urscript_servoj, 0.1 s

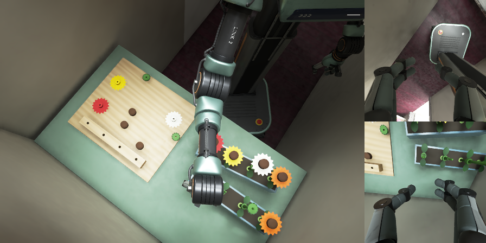R joints 39 17 72 14 -110 -69, 596 -369 280, 3 0 -100, 45 89 1, 39, tips 0 -29 146, 12 27 147, -12 27 146. L joints -59 3 114 0 -55 93, 55 254 12, 0 3 -100, 1 -100 -3, 39, tips 0 29 145, 12 -28 147, -12 -28 147. Torso joints 932. Base. Camera 592 -433 1168, -25 1 -97, 3 100 1
servoj([0.6878, 0.2979, 1.2485, 0.2529, -1.9221, -1.1966]) # right
rq_move(177) # right
set_thumb([0.000, -0.029, 0.146]) # right
set_index([0.012, 0.027, 0.147]) # right
set_middle([-0.012, 0.027, 0.146]) # right
servoj([-1.0240, 0.0450, 1.9853, -0.0050, -0.9583, 1.6234]) # left
rq_move(175) # left
set_thumb([0.000, 0.029, 0.145]) # left
set_index([0.012, -0.028, 0.147]) # left
set_middle([-0.012, -0.028, 0.147]) # left
set_torso([0.932])
set_base([0.000, 0.000, 0.0000])

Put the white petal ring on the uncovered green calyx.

servoj([0.5614, 0.4035, 1.3215, 0.3644, -1.8753, -1.1993]) # right
rq_move(176) # right
set_thumb([0.000, -0.028, 0.146]) # right
servoj([-1.0243, 0.0445, 1.9852, -0.0060, -0.9577, 1.6235]) # left
set_thumb([0.000, 0.029, 0.146]) # left
